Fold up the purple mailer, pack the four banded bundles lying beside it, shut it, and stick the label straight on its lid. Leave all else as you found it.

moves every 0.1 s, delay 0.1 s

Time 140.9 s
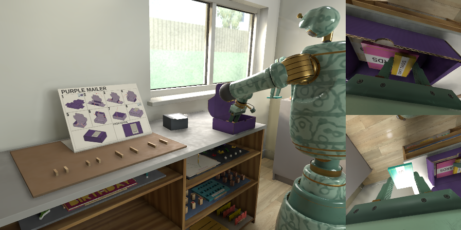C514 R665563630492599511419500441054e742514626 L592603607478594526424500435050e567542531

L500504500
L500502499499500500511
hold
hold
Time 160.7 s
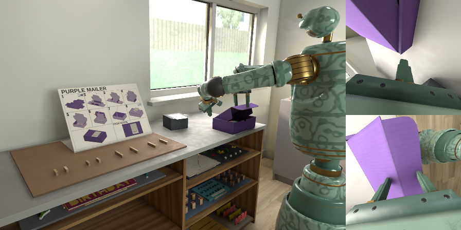C514 R605573601509599490564487424070e672517616 L558588610527579555426554460000e549533508

L524512523513505489500
L527512521513505490500
L526511519513505491500
L517507511509503494500
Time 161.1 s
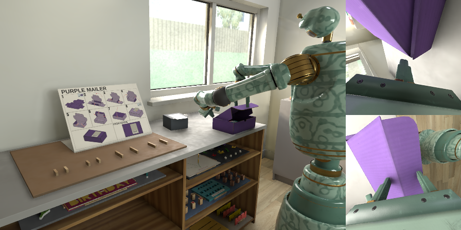C514 R605573601509599490564487424070e672517616 L566593622545561565435572477000e558545517

hold
hold
hold
L501500500
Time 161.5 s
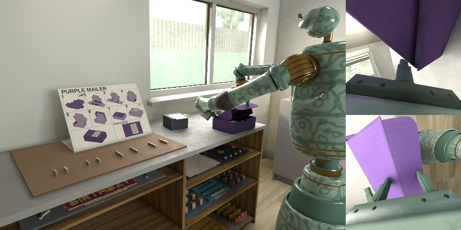C514 R605573601509599490564487424070e672517616 L570594625550553569439577485000e562550519

hold
R501500500501500501500 L502500500
R500502500504500504500 L505500501
R500503501508500507497 L508501502500501500500
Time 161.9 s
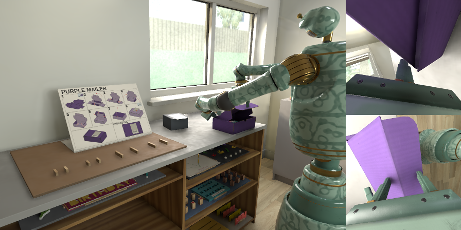C514 R605574602507599491564488424070e672517616 L570595625550553569438577485000e562550519

R500503501510500509497 L510502502
R500504501511500510500 L509502502
R500505501513500511500 L506501501
R499507501515500512497
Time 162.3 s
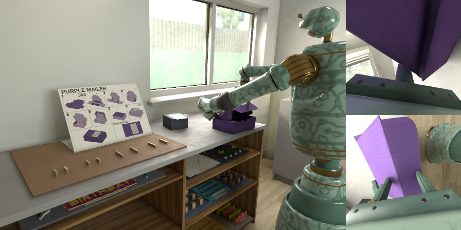C514 R605575602494600507564509424067e677518619 L574596626550553568438577485000e563550520

R499508502516500513500 L501500499
R499507502516500513495
R499506502516500513500 L501500499
R499506502516500514500
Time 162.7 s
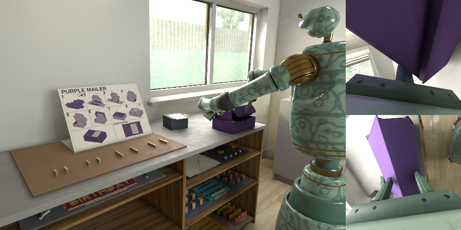C514 R604578603475592529559538429059e681520621 L574596626550553568438577485000e563551520

R498505503517500514500
R497504505518500514493 L501500499
R496503505518500515500
R496502505518500515494
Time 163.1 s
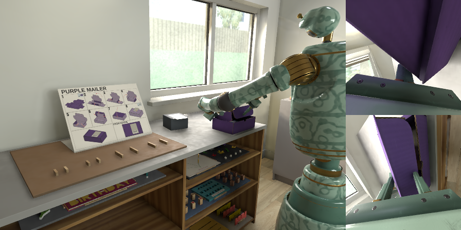C514 R603580604457575550548566442053e682525621 L574596626550553568438577485000e563551520

R496501505518500515500
R497502504518500515493
R499505501515500512500
R501508499510500508494
